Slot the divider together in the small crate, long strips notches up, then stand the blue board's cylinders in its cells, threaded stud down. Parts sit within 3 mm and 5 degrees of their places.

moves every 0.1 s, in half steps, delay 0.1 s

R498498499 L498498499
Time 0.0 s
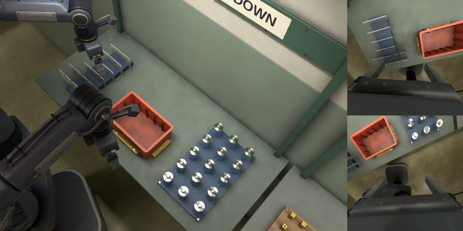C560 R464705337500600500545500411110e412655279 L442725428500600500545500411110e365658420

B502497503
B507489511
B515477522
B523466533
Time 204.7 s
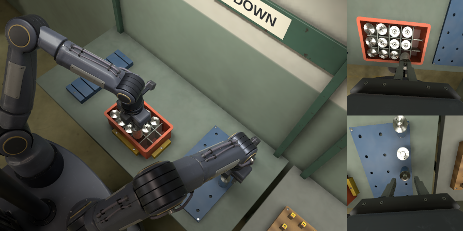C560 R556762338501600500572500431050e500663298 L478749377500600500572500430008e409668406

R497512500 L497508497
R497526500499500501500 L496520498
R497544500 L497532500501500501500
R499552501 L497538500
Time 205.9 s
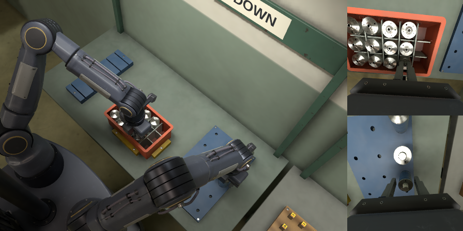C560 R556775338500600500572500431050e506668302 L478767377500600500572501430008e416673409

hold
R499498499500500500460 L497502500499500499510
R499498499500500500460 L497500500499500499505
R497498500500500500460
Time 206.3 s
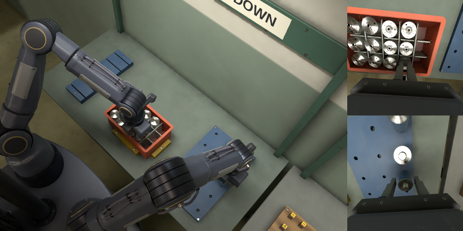C560 R556775338500600500572500431050e506668302 L478767377500600500572500430008e416673409

hold
R497498500
R497498500501500499460
hold
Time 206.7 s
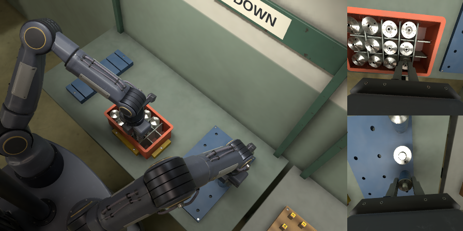C560 R556775338500600500572500431035e506668302 L478766377500600500572500430014e416673409

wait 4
R499498499500500500500
hold
hold
hold
R497486500501500501500 L499488499
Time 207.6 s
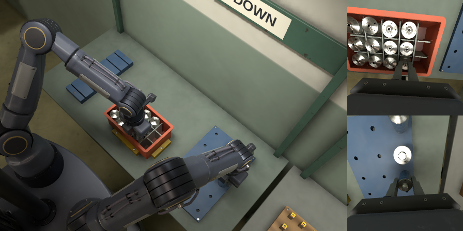C560 R556775338500600500572500431035e505668302 L478766377500600500572500430014e416673409

R497468500503500503500 L499474499497500497500
R494444503511500512500 L501458499492500488500
R491424505518500519500 L501452499484500480507
R488414508523500525500 L503460503477500475500
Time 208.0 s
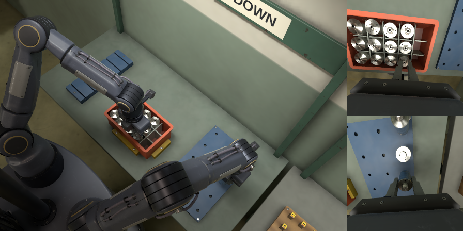C560 R555768338494600505572507431035e504666299 L479761377505600496572494431013e412671409

R484412512528500526500 L504470510472500471500
R473428521529500528500 L504480516471500470500
R458450531528500529500 L504482516472500471500e438520542
R442466541528500529500 L504482516471500472500
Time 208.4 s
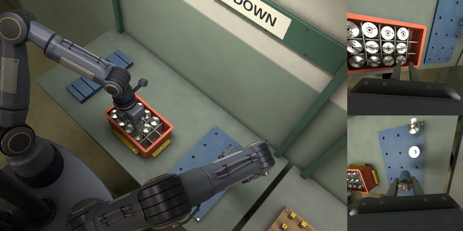C560 R551752342476594524568534435035e503665292 L480755379524594477568467434020e398670414

R434480546528500529500 L502482514472500471500
R429486548528500529500 L502482514472500471500
R429486548528500529500 L501482513472502471500
R428484549528500529500 L505482514472502471500
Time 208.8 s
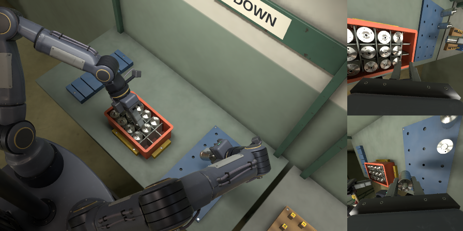C560 R536748353456579543557562445035e504665289 L481751382544579458557439445020e383679425

R431484549528500529500 L504480516472500471500
R431484549528500529500 L502480514471500472500
R431482546528500529500 L501478516472500471500
R432482545528500529500 L502478517472500471500e456604547
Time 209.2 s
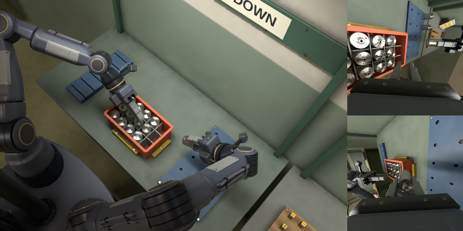C560 R522745363442558556542581459035e506667288 L482747385558559444542419459020e374694435

R432482545528500529500 L500478517472500471500
R434482546528500529500 L501478518471500470500
R432480545528500529500 L500476517472500471500
R432482545528500529500 L500476517472500471500
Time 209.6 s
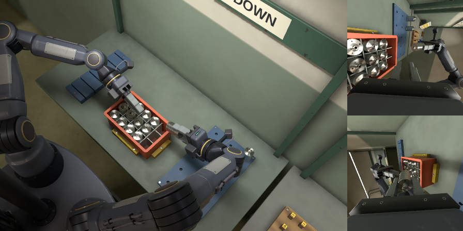C560 R509741373432534565524594477035e510670289 L482742389568534435524406476020e366717442

R435482542528500529500 L500476517472500471500
R440482541526500528500 L500478517474500472500
R445482535523500525500 L500480517477500475500
R460488524517500517500 L498486510482500481500
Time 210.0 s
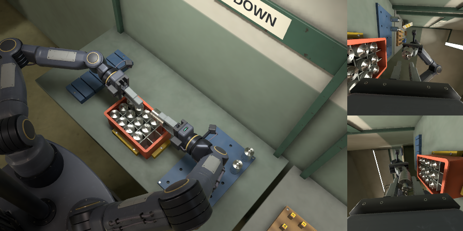C560 R497738382428507569505600495035e516676292 L483738393572508431505400494020e363739443

R476492515511500512500 L498490504489500488500
R487494507 L500494500494500494500
hold
hold
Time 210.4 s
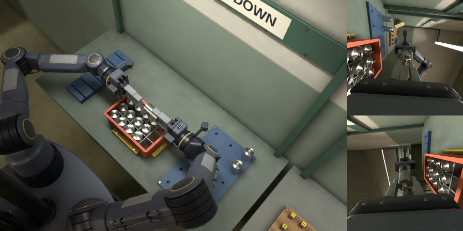C560 R493737384428500570500600499035e518678294 L483737394572500431500400500020e363745443

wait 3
R500498497503500500500
L500500497
hold
hold
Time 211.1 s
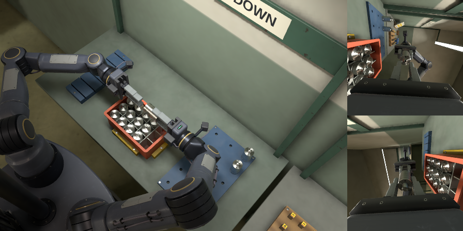C560 R494737384428500570500600500035e518679294 L483737394572500431500400500020e363745443

hold
L507498490
L516498482
L519498476
L515500481
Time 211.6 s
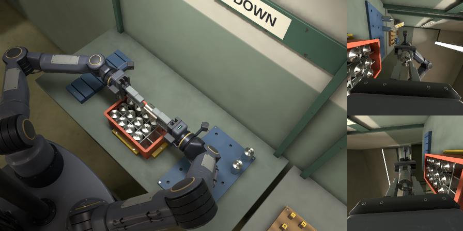C560 R494737384428500570500600500035e518679294 L485737392572500431500400500020e366745443

L510498485
L507498490
hold
L502500496
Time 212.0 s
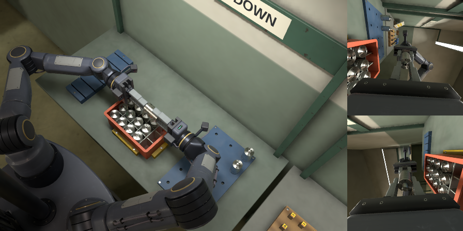C560 R494737384428500570500600500035e518679294 L487737390572500431500400500020e368745444

L500500497500500500479
hold
hold
hold
hold
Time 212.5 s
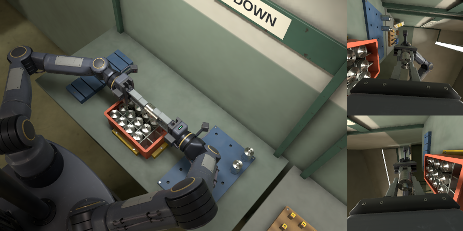C560 R494737384428500570500600500035e518679294 L487737390572500431500400500009e368745444

hold
hold
hold
R496498498500500500515
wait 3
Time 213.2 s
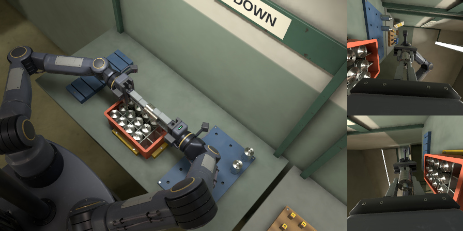C560 R494737384428500570500600500048e518678294 L487737390572500431500400500008e368745444

hold
hold
R504500493 L494496503
R513500485 L487498510501500501500
R530502474496500496500 L488500511507500507500
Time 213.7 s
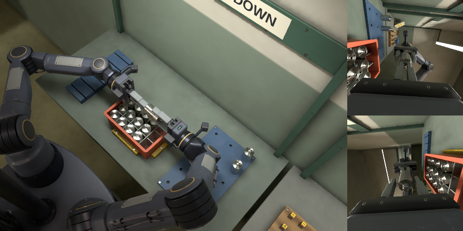C560 R494737383428500570500600500050e518678293 L487737390572501431500400500008e367744444

R549508464489500488500 L498504504515500516500e504442504
R559516463481500480500 L510506493521500522500
R562522469475500474500 L514508489526500525500
R559524475474500472500 L516508488528500526500
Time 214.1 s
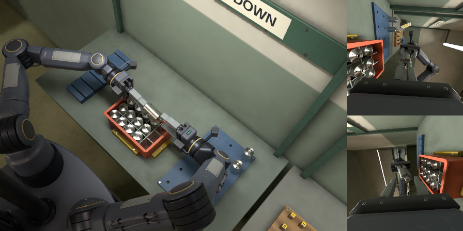C560 R505739377429514569510599490050e515675290 L487739390571517432512401488008e369727444

R557524476472500471500 L516506490528500529500
R557524476471500470500 L516508490528500529500
R557524476471500470500 L516508491528500529500
R557524476472500471500 L513506490526500528500
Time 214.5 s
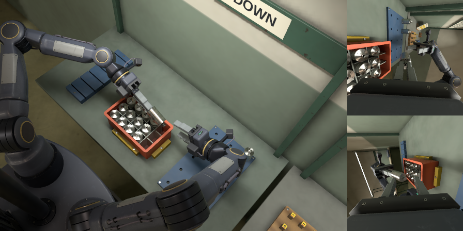C560 R517745372435542563530591471050e511671291 L491741389564545438532410469008e378703440

R559524475472500471500 L513506493526500528500
R560522473471500470500 L513506493528500529500
R560522473471500470500 L513506493529500528500
R560522473471500470500 L512504492528500526500e555446453
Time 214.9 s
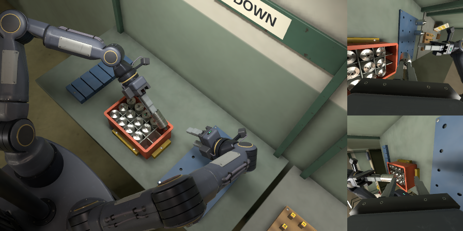C560 R529750367446565552547576454050e510669294 L494742387553568448549426453008e389686431

R560522473471500470500 L510504493528500526500e556458455
R559520475472500471500 L511504495526500528500e561466456
R560518473474500470500 L511502495528498529500e562470458
R560518473474500470500 L511502495526500528500
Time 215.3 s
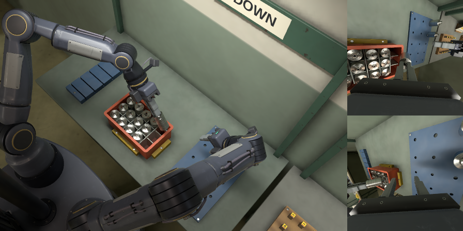C560 R540754362459583539559556442050e508669297 L497744386539584462560445442008e398679423

R562518472471500470500 L510502493528500526500
R560518473471500470500 L509502495528500526500
R560518473471500470500 L509500495528500529500
R559516472472500471500 L510502496526500528500
